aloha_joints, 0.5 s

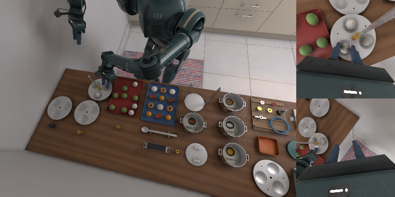R joints 136 66 -120 125 -96 77 67, 451 -291 243, 50 -8 -86, -18 -98 -1, 42. L joints 96 4 -111 90 -116 70 96, 514 -45 61, 50 1 -87, 1 -100 -1, 32. Torso joints 344. Base. Camera 596 476 833, -24 -29 -93, -68 73 -6
[1.672, 0.066, -1.934, 1.566, -2.020, 1.223, 1.669, 0.29, 2.372, 1.153, -2.102, 2.177, -1.680, 1.349, 1.174, 0.38, 0.344, 0.000, 0.000, 0.000]

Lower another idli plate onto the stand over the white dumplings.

[1.647, 0.058, -1.948, 1.548, -2.043, 1.208, 1.675, 0.38, 2.372, 1.153, -2.102, 2.178, -1.680, 1.349, 1.174, 0.38, 0.344, 0.000, 0.000, 0.000]
